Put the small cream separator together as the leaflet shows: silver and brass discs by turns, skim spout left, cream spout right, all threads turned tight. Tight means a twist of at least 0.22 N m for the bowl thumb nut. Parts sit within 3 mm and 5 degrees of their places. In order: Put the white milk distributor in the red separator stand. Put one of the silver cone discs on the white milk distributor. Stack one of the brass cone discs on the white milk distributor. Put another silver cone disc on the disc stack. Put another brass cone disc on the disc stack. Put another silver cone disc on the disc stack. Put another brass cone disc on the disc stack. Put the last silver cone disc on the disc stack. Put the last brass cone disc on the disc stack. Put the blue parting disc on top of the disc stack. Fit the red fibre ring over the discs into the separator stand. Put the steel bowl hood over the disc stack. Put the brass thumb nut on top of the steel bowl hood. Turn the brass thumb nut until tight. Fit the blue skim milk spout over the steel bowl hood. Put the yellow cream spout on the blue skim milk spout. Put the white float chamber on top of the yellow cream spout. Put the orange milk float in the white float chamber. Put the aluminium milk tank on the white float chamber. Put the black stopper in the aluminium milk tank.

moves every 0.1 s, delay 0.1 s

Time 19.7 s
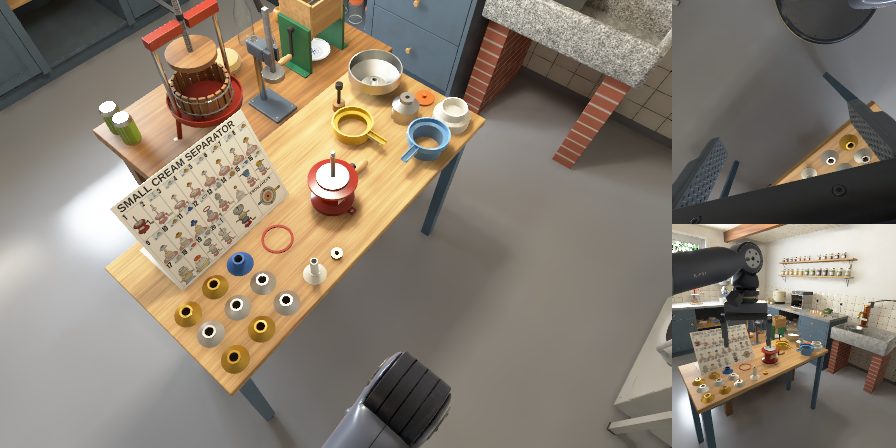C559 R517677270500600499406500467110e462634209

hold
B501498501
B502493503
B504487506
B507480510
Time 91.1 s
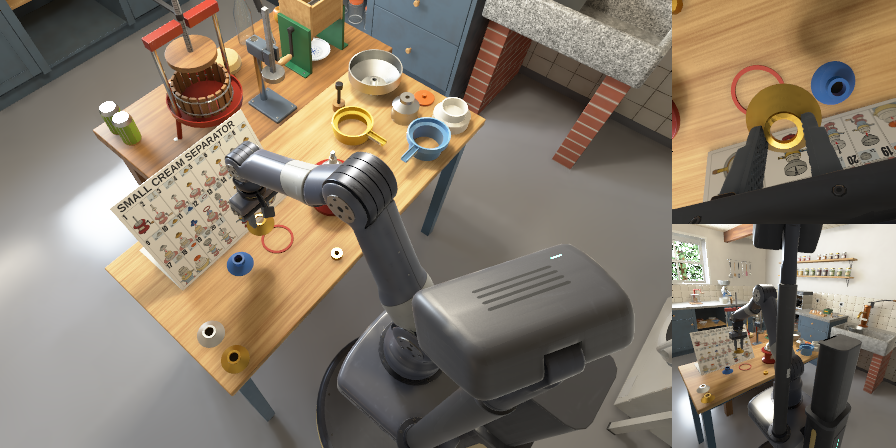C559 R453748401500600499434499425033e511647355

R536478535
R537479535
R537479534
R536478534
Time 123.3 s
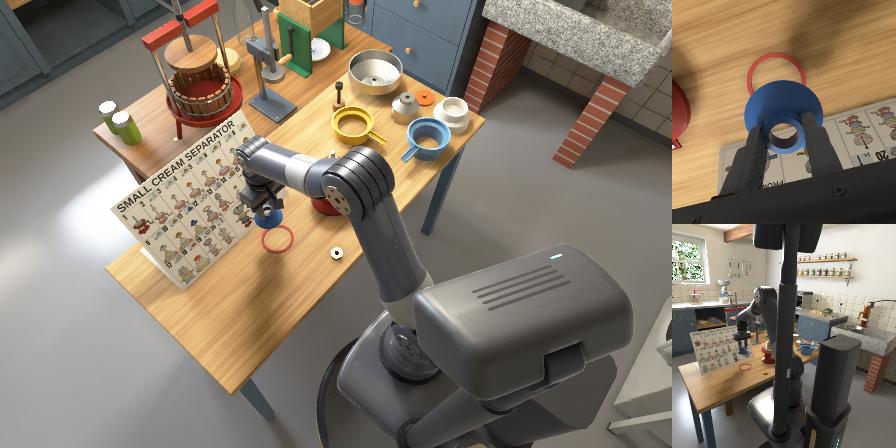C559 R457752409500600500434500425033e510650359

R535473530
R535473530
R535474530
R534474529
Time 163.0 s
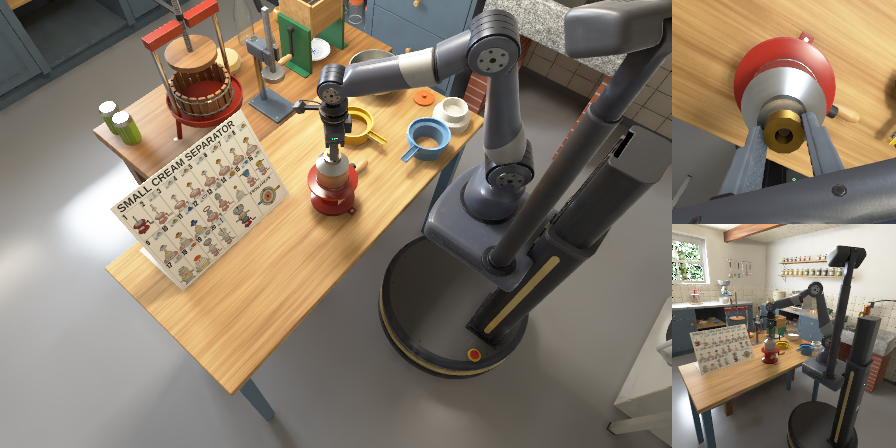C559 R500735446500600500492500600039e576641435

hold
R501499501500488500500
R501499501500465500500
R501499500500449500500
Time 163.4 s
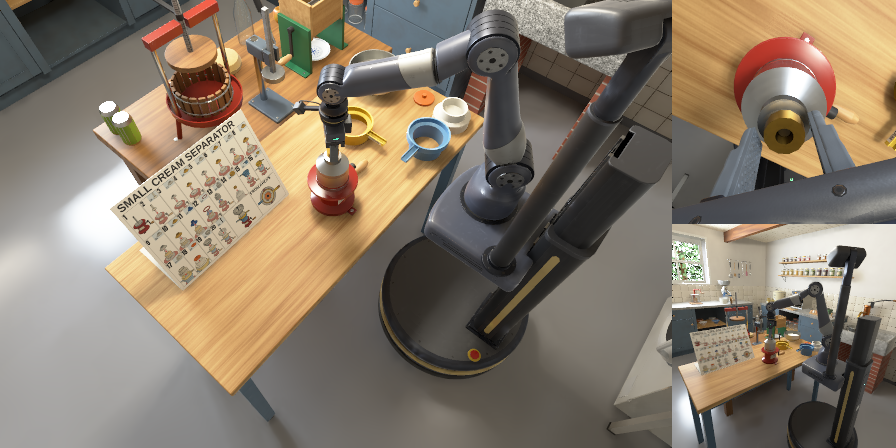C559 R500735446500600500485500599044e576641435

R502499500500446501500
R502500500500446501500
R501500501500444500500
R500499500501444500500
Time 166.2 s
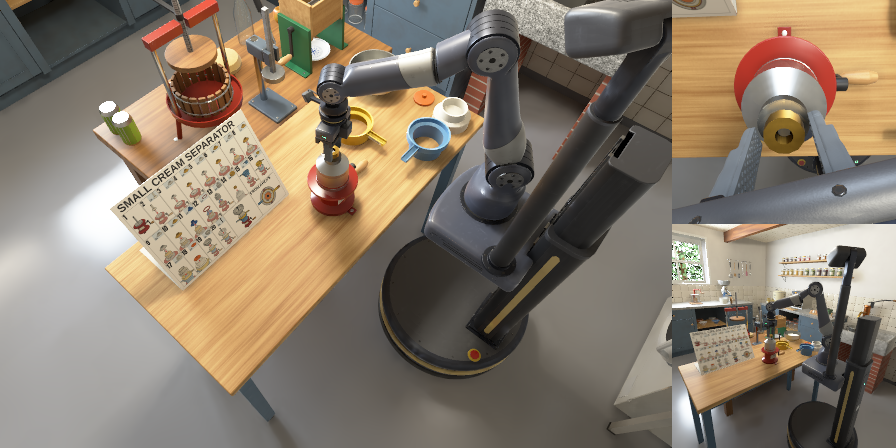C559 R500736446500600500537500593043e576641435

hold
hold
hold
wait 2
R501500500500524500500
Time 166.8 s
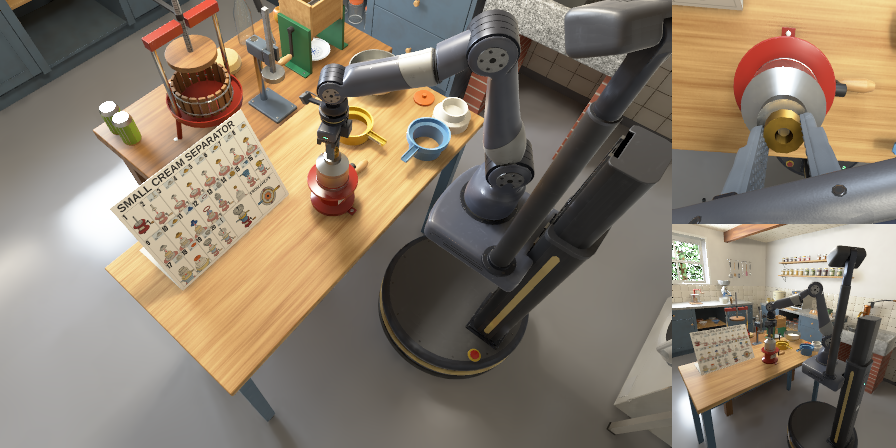C559 R501735446500600500533500594031e576641435

R501500500499547500500
R501500500499555500500
R501500500499555500500
R501500500499555500500
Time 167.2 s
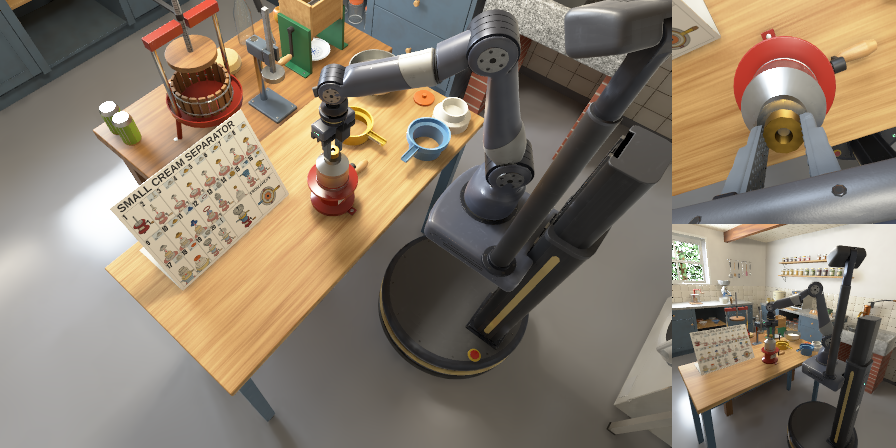C559 R500735446500600500571500571031e576641435

R501500500499555500500
R501500500499555500500
R501500500499555500500
R501500500498554500500
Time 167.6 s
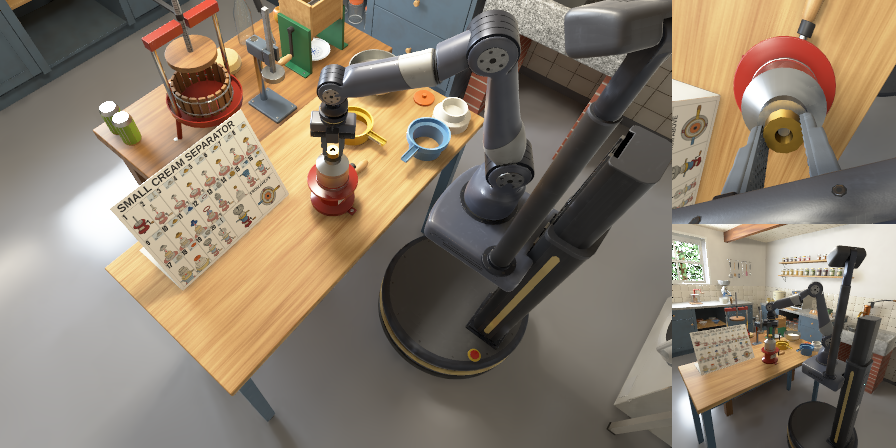C559 R500736446500600501599500484031e576641435

R501500500498555500500
R501500500499556500500
R501500500499556500500
R501500500499555500500
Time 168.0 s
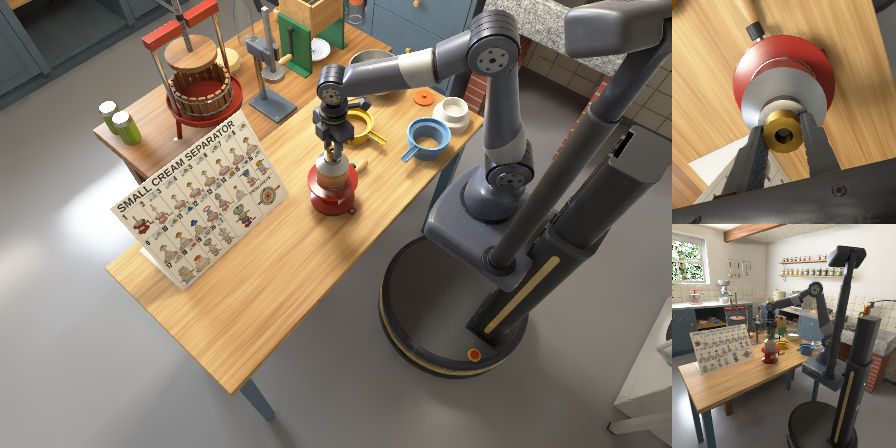C559 R500736446500600500554500416031e576641435

R502500500499556500500
R502500500499555500500
R502500500499555500500
R502500500498555500500
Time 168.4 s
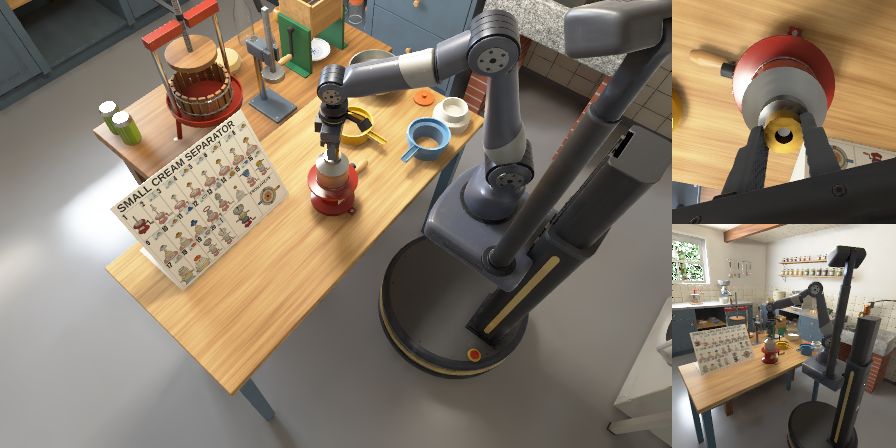C559 R500736446500600501474501404031e576641435

R501500500498554500500
R501500500498556500500
R501500500499556500500
R501500500499555500500
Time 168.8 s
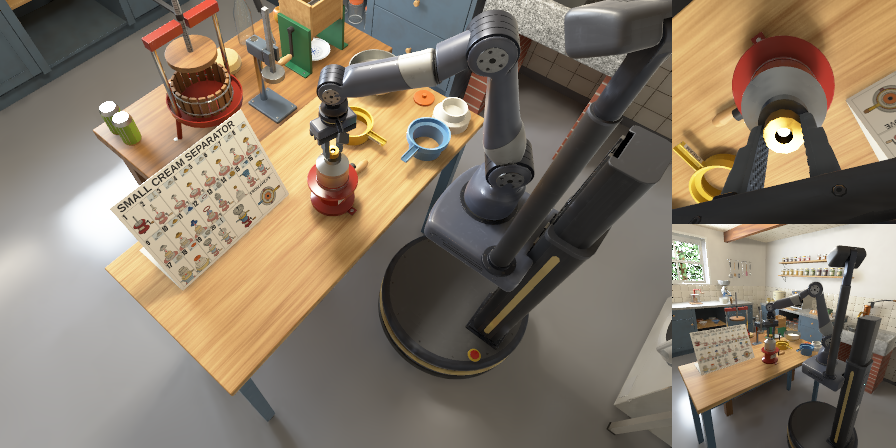C559 R500736446500600501416500445031e576641435

R501500500499555500500
R501500500499555500500
R501500500499555500500
R501500500499556500500
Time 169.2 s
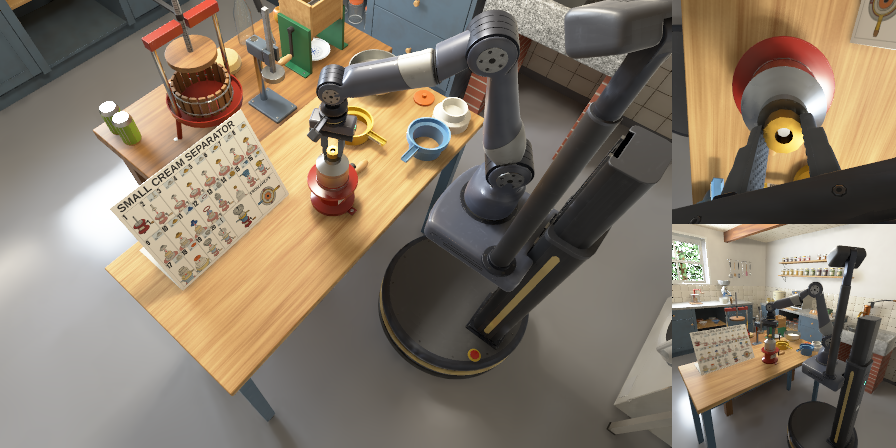C559 R500736446500600501403500526031e576641435

R501500500499556500500
R501500500499555500500
R501500500499551500500
R501500500499532501500
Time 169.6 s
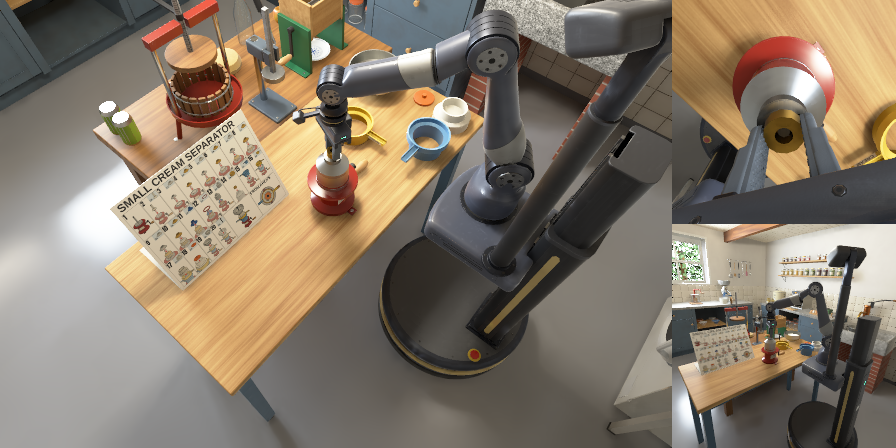C559 R501736446500600501465500594031e576642435

hold
hold
R501499500499500500500
hold
hold
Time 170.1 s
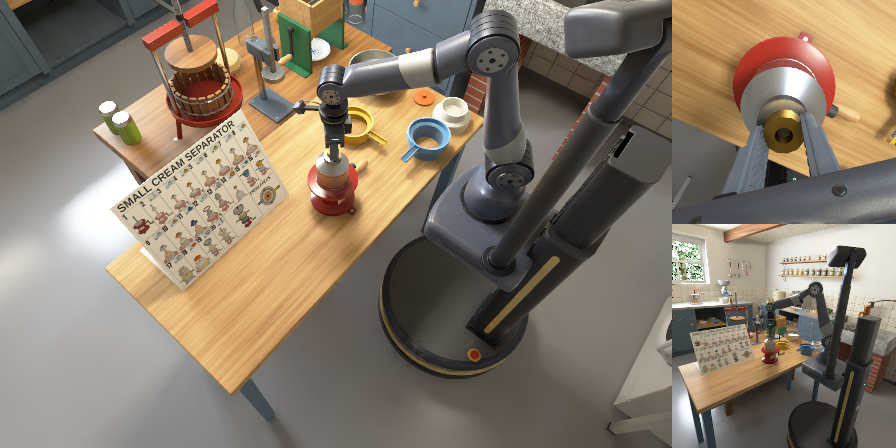C559 R501736446500600500492500600031e576641435

R501499500499500500513
hold
hold
hold
R501500501500496500500
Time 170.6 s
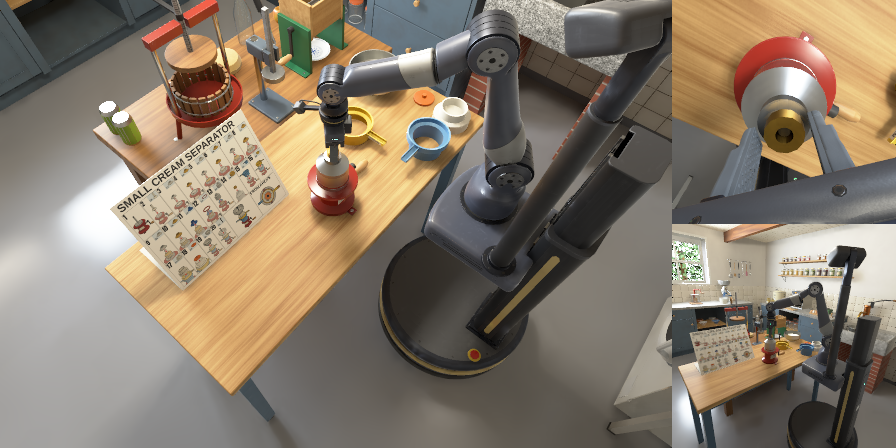C559 R500736446500600500492500600044e576641435

R501500501500477500500
R501500500500455501500
R501499500500446501500
R501499500501444501500
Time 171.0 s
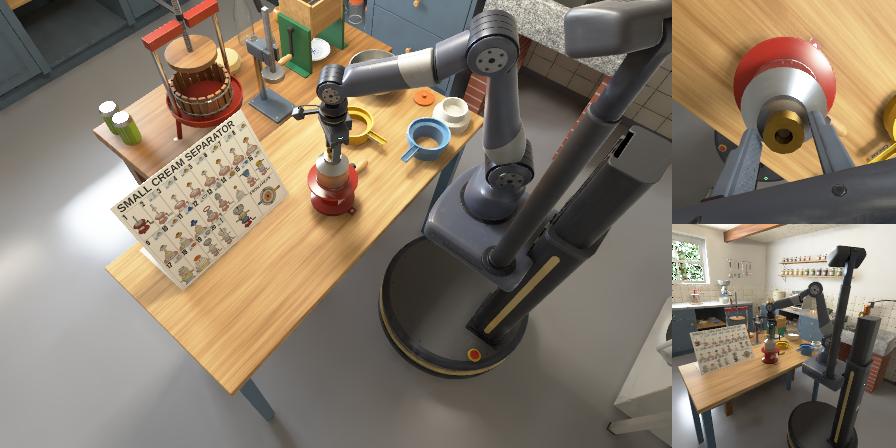C559 R500736446500600500468500595044e576641435

R501499501501444501500
R501499500500445500500
R501500500500445500500
R501500500501444500500
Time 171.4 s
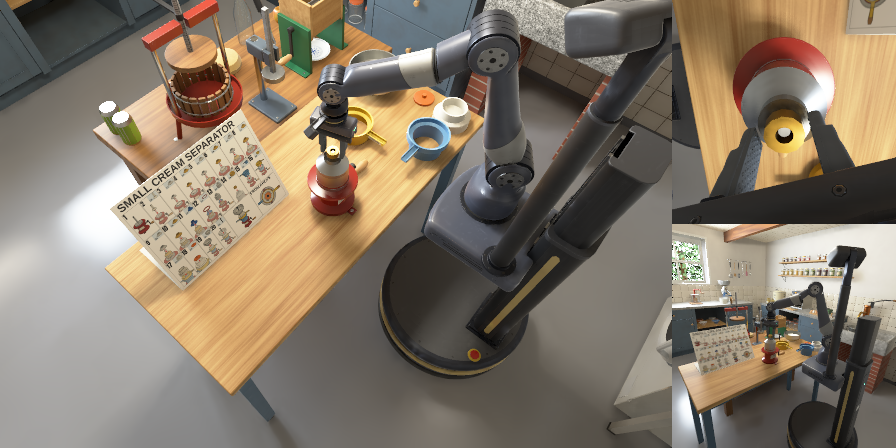C559 R501736446500600500404500529044e576641435

R501499501501444501500
R501499501500444501500
R501500500500444500500
R501500500500444500500
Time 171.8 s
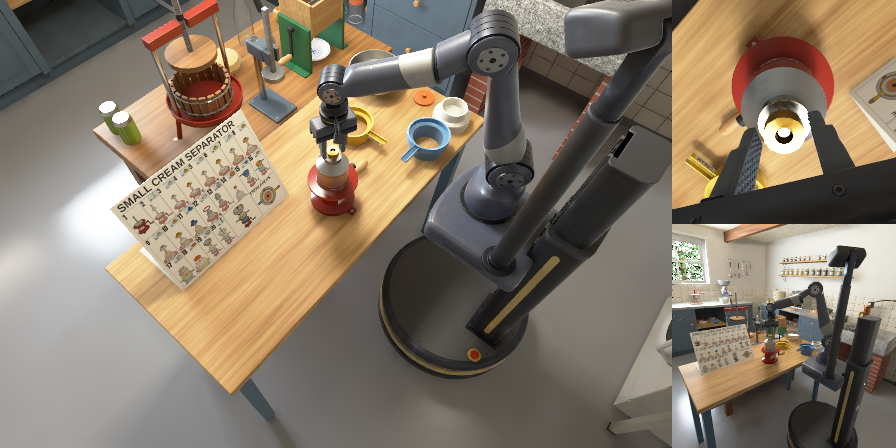C559 R500736446500600500410500457044e576641435

R501499500500444500500
R501499501501444501500
R501499501501444501500
R501499500500444500500
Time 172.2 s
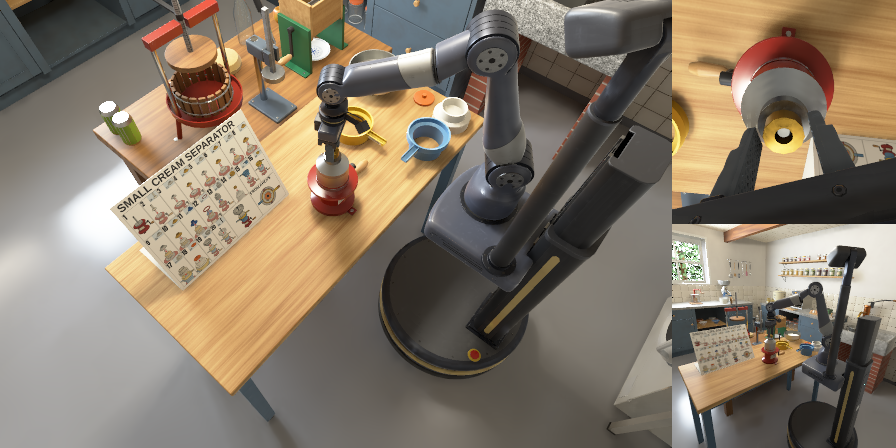C559 R500736446500600500483500402044e576641435

R501499500500443500500
R501500500501444501500
R501500501501444501500
R501499501500444500500
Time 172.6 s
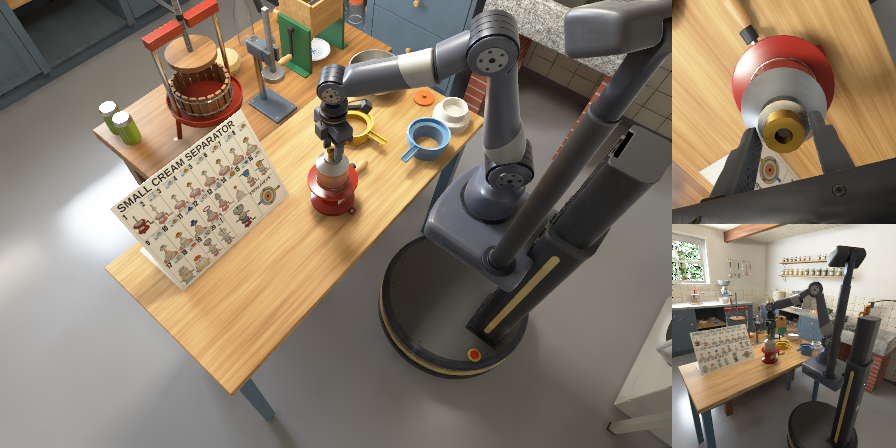C559 R500736446500600500563500422044e576641435

R501499500500444500500
R501500500501444501500
R502500500501444501500
R501499500500444500500
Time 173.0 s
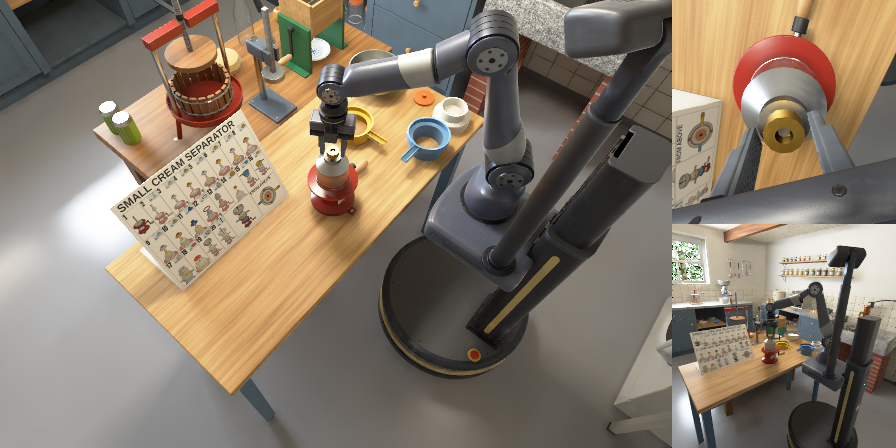C559 R500736446500600500600500495044e576641435

R501499500500444500500
R501499501500448501476
R501499501500467501500
hold
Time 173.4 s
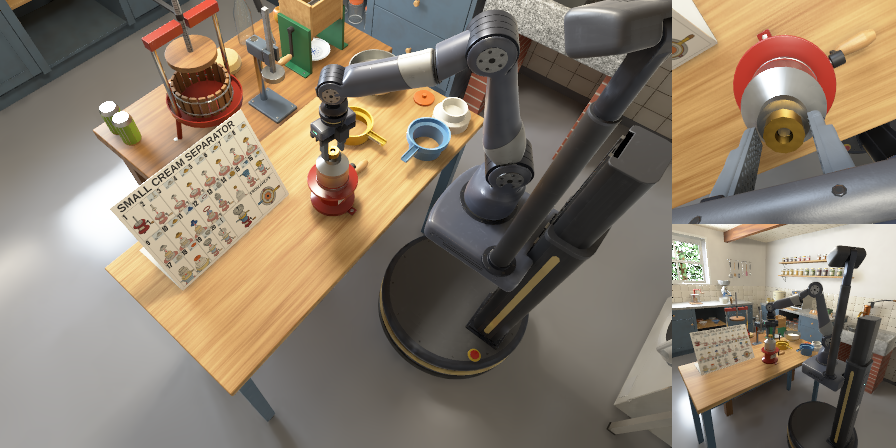C559 R500736446500600500571500570043e576641435

hold
hold
R501500500500500500500
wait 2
R501500500500524500500
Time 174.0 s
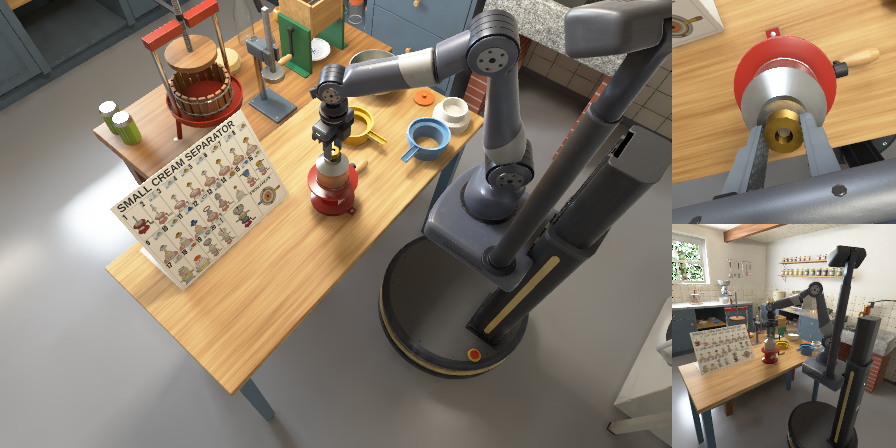C559 R500736446500600500564500577031e576641435

R501500500500547500500
R501500500500555499500
R501500500499556499500
R501500500499556500500
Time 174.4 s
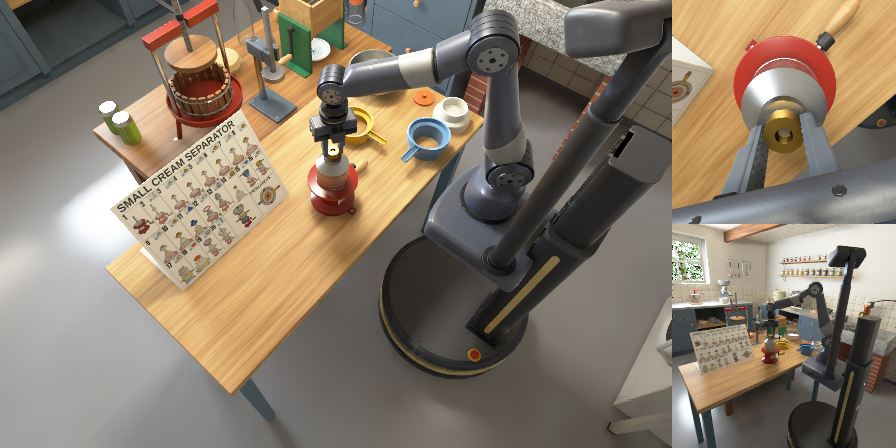C559 R500736446500600500598500521031e576641435

R501500500499556500500
R501500500499556499500
R501500500499557499500
R501500500499556500500
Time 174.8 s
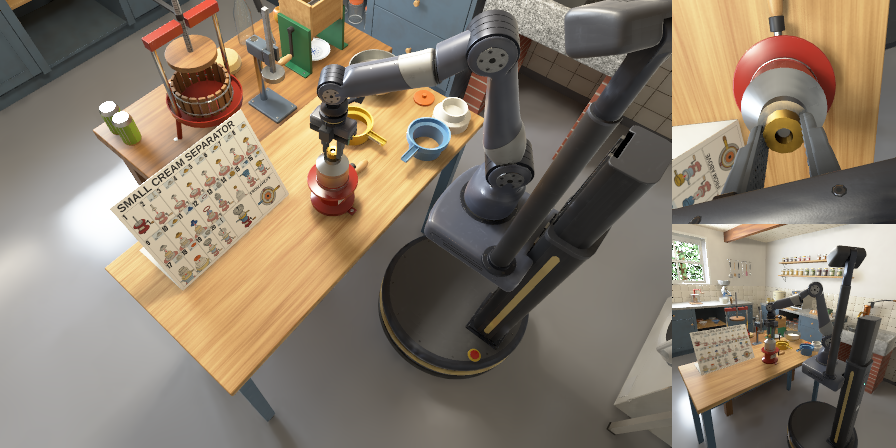C559 R500736446500600500581500441031e576641435

R501500500499556500500
R501500500499555499500
R501500500499556499500
R501500500499556500500
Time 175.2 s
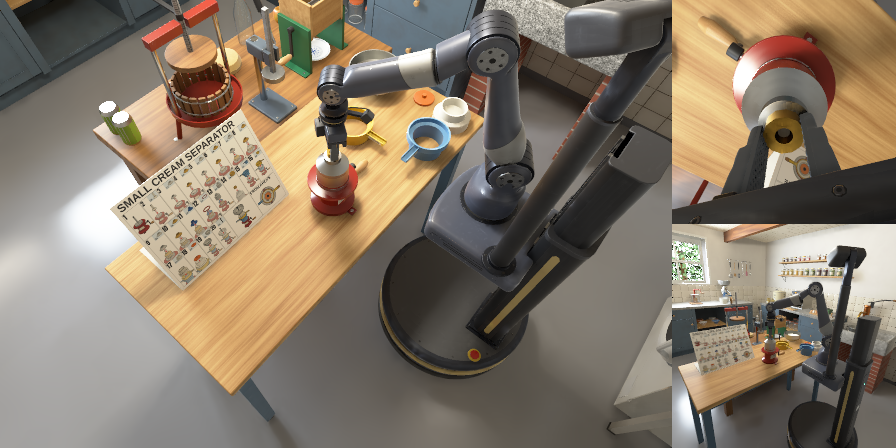C559 R500736446500600501519501402031e576641435

R501500500498557500500
R501500500498556500500
R501500500499555500500
R501500500499557500500
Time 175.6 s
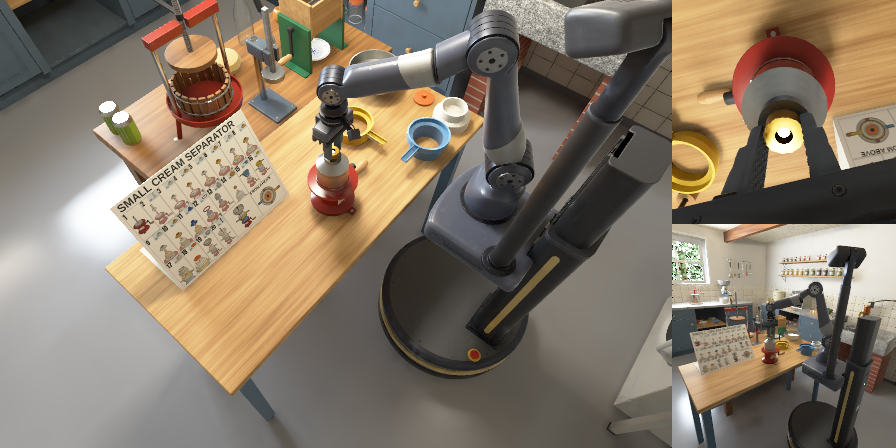C559 R500736446500600501432501427031e576641435

R501500500499557500500
R501500500499556500500
R501500500499556501500
R501500500499555501500
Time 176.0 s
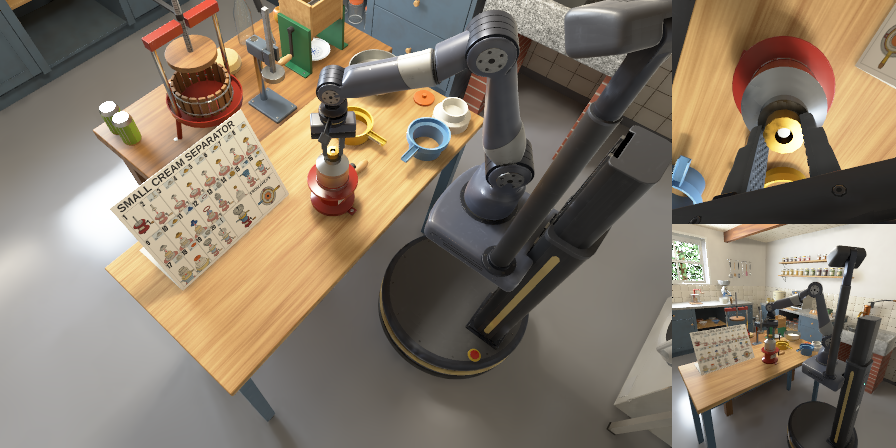C559 R500736446500600501400500504031e576642435

R501500500499556501500
R501500500499556501500
R501500500499557500500
R501500500499555500500
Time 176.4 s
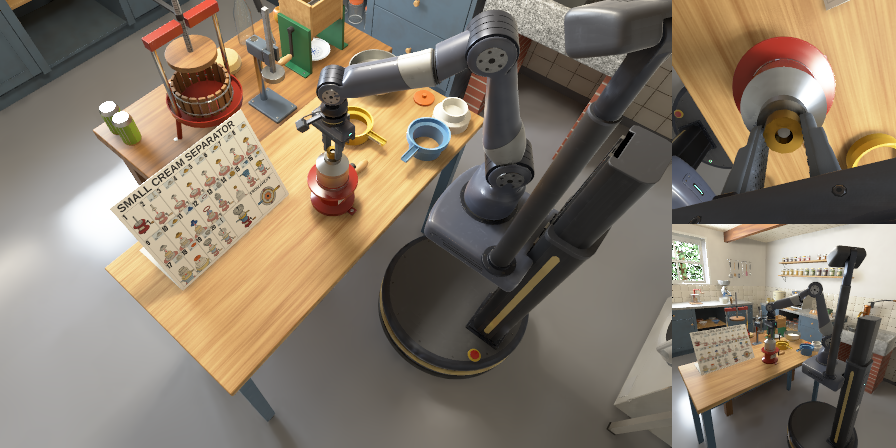C559 R500736446500600501429500571031e576642435

R501500500499551500500
R501500500499532500500
R501500500499512500500
hold
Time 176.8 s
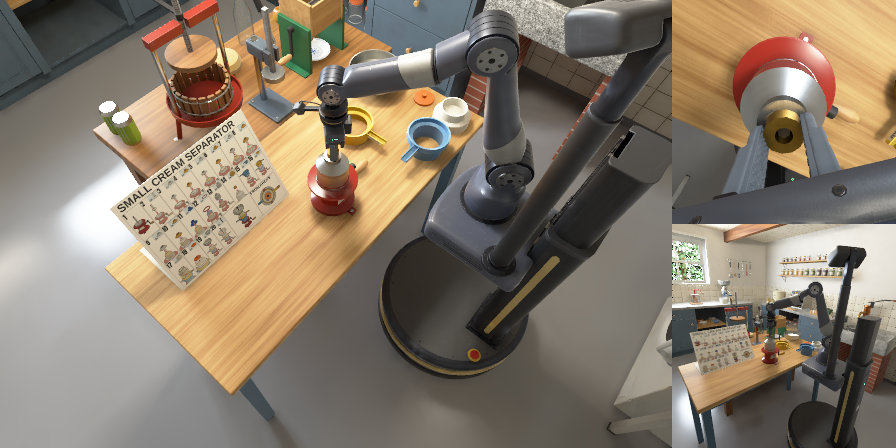C559 R500736446500600500492500600031e576642435

hold
R501500500499500500513
hold
hold
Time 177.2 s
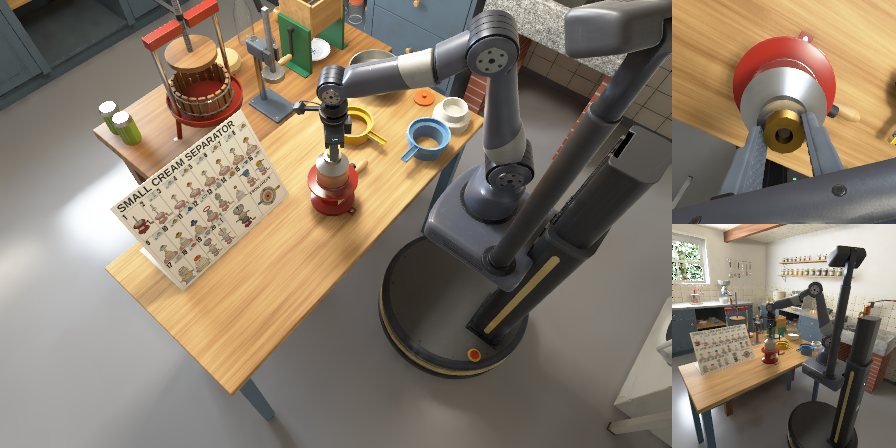C559 R500736446500600500493500600038e576642435

hold
R501499501500487501500
R501499501500465501500
R501499500501450501500
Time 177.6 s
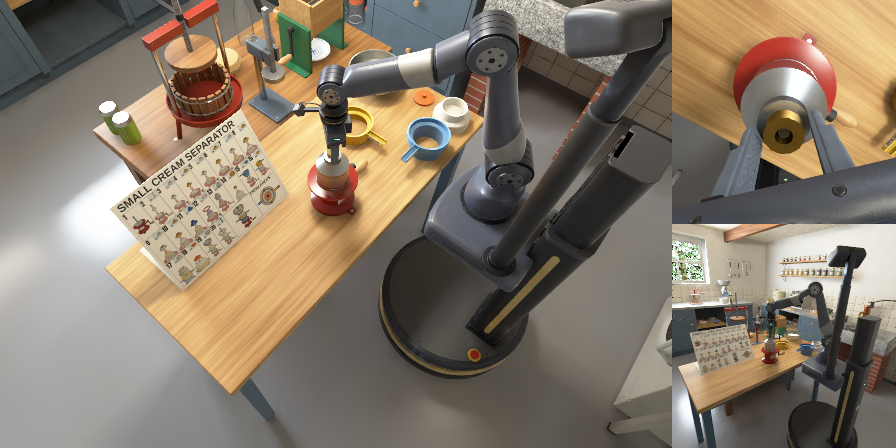C559 R501736446500600500477500597044e576642435

R501499500501445500500
R501499500500444500500
R501500500500443500500
R501500501500444501500
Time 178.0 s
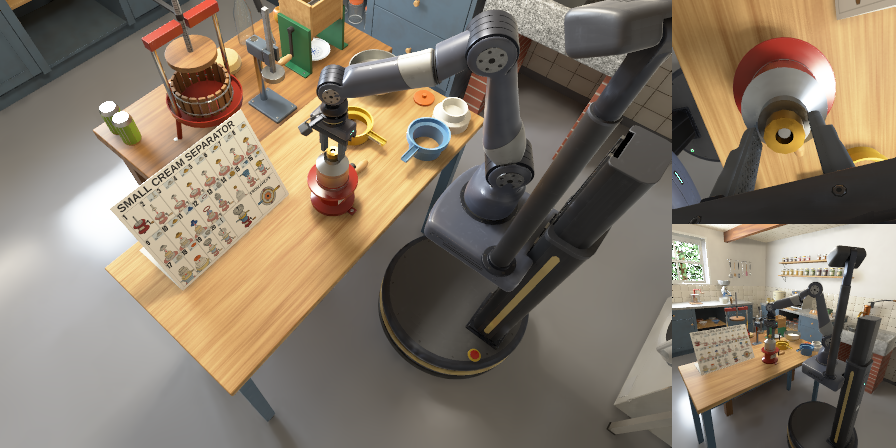C559 R500736446500600500419500558044e576642435

R501499501500445501500
R501499500500445500500
R501499500501444500500
R501500500501444501500
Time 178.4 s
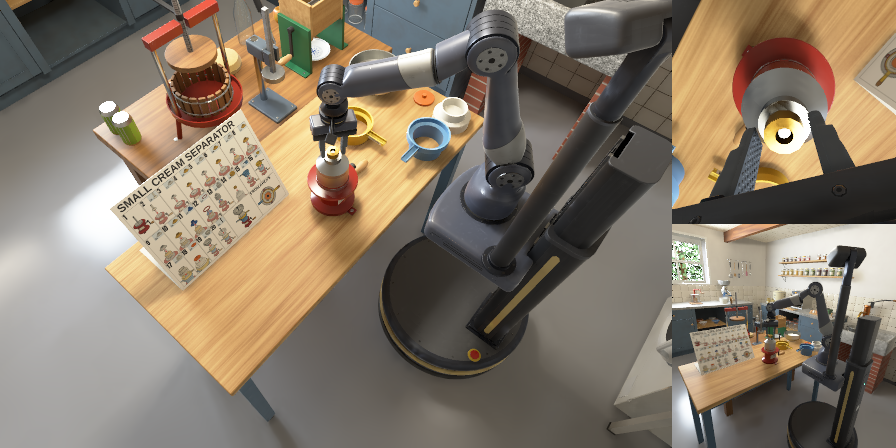C559 R500736446500600500406500467044e576642435

R501499500500445501500
R501499501500445500500
R501499501500444500500
R501500500500443500500
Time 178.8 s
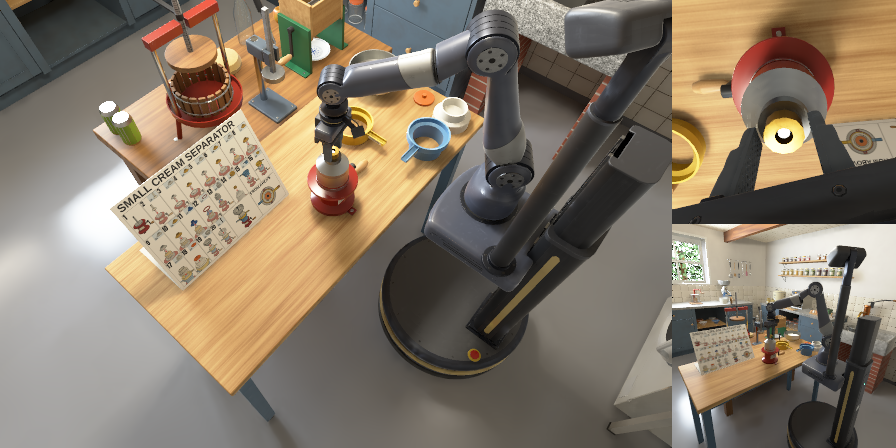C559 R500736446500600500462500408044e576641435

R501500500501444501500
R501499501501445501500
R501499501500444500500
R501500500500444500500
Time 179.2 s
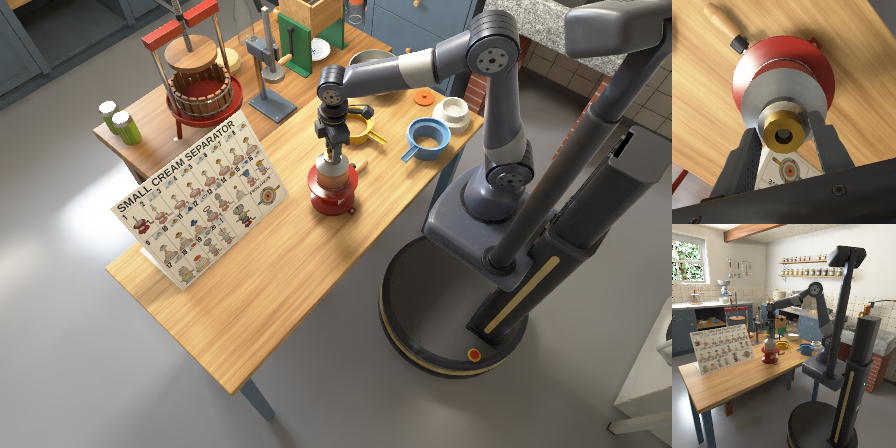C559 R500736446500600500545500411044e576641435

R501500500500445501500
R501499500501445501500
R501499501501444501500
R501499500500443500500
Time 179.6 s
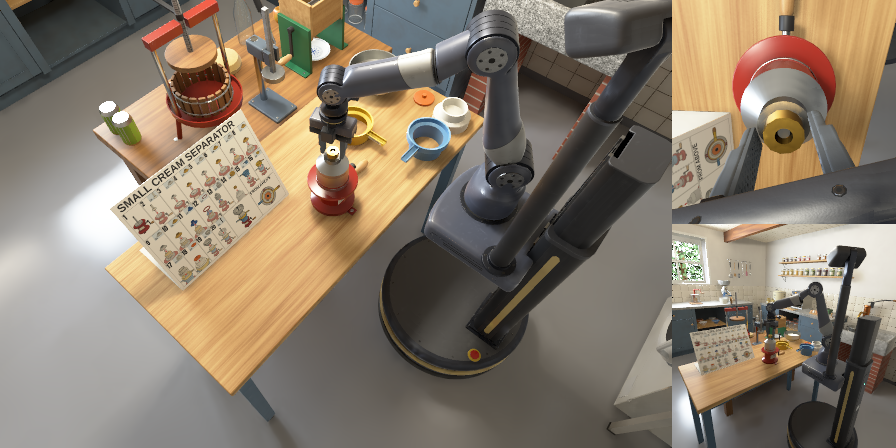C559 R500736446500600500597500474044e576642435

R501499500500444500500
R501500500500444501500
R501500501501444501500
R501499501501457501476
